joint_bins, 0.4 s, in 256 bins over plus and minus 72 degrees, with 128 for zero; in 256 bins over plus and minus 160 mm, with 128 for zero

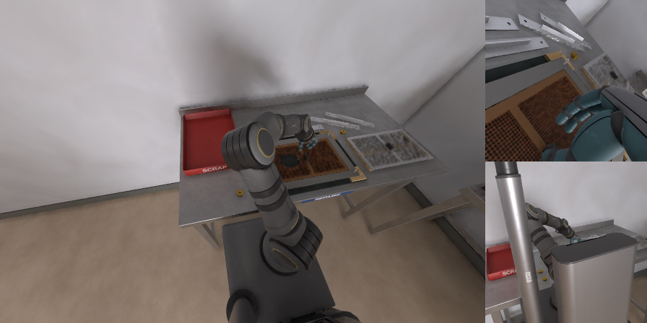R joints -40 41 -75 115 19 30 44, 429 -233 64, 2 1 -100, 17 -98 0, 32, tips 13 17 104, 21 61 106, 5 62 105. Torso joints 522. Base. Head -12 54. Camera 11 144 629, 57 -12 -81, -20 -98 0

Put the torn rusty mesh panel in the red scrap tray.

129 131 128 130 130 131 133 101 128 128 128 128 128 128 128 128 128 128 128 128 128 128 128
